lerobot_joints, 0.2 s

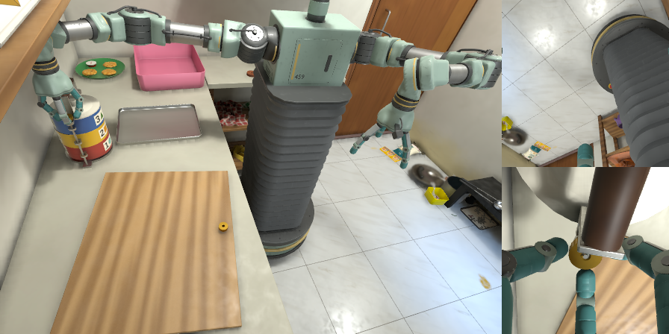R joints 58 99 -54 54 -129 119 19, 207 -795 209, 0 0 -100, 21 98 0, 29, tips 0 -26 147, 23 14 147, -13 8 143. L joints 102 32 -89 112 -116 114 -47, 439 113 237, 0 0 -100, 0 -100 0, 142, tips 0 82 147, 71 -41 147, -71 -41 147. Torso joints 361. Base. Camera 987 -434 732, -70 20 -69, 18 98 10
{"right_j1.pos": 57.6, "right_j2.pos": 98.6, "right_j3.pos": -53.6, "right_j4.pos": 53.7, "right_j5.pos": -129.0, "right_j6.pos": 118.6, "right_j7.pos": 18.9, "right_grip.pos": 21, "right_thumb_x.pos": 0.0, "right_thumb_y.pos": -25.9, "right_thumb_z.pos": 146.6, "right_index_x.pos": 22.6, "right_index_y.pos": 13.8, "right_index_z.pos": 146.9, "right_middle_x.pos": -13.3, "right_middle_y.pos": 8.0, "right_middle_z.pos": 143.0, "left_j1.pos": 101.7, "left_j2.pos": 31.9, "left_j3.pos": -88.5, "left_j4.pos": 111.7, "left_j5.pos": -115.8, "left_j6.pos": 114.3, "left_j7.pos": -47.5, "left_grip.pos": 100, "left_thumb_x.pos": 0.0, "left_thumb_y.pos": 82.0, "left_thumb_z.pos": 146.6, "left_index_x.pos": 71.1, "left_index_y.pos": -41.0, "left_index_z.pos": 146.5, "left_middle_x.pos": -71.1, "left_middle_y.pos": -41.0, "left_middle_z.pos": 146.5, "t1.pos": 361.5, "forward.pos": 0.0, "left.pos": 0.0, "turn_left.pos": 0.0}

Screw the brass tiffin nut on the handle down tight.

{"right_j1.pos": 58.6, "right_j2.pos": 99.4, "right_j3.pos": -55.3, "right_j4.pos": 55.2, "right_j5.pos": -127.7, "right_j6.pos": 118.1, "right_j7.pos": -5.5, "right_grip.pos": 24, "right_thumb_x.pos": 0.0, "right_thumb_y.pos": -26.2, "right_thumb_z.pos": 146.6, "right_index_x.pos": 22.5, "right_index_y.pos": 13.5, "right_index_z.pos": 146.8, "right_middle_x.pos": -20.2, "right_middle_y.pos": 11.5, "right_middle_z.pos": 145.5, "left_j1.pos": 101.6, "left_j2.pos": 31.9, "left_j3.pos": -88.5, "left_j4.pos": 111.7, "left_j5.pos": -115.8, "left_j6.pos": 114.3, "left_j7.pos": -47.4, "left_grip.pos": 100, "left_thumb_x.pos": 0.0, "left_thumb_y.pos": 82.0, "left_thumb_z.pos": 146.6, "left_index_x.pos": 71.1, "left_index_y.pos": -41.0, "left_index_z.pos": 146.5, "left_middle_x.pos": -71.1, "left_middle_y.pos": -41.0, "left_middle_z.pos": 146.5, "t1.pos": 361.9, "forward.pos": -0.3, "left.pos": 0.1, "turn_left.pos": 0.0}
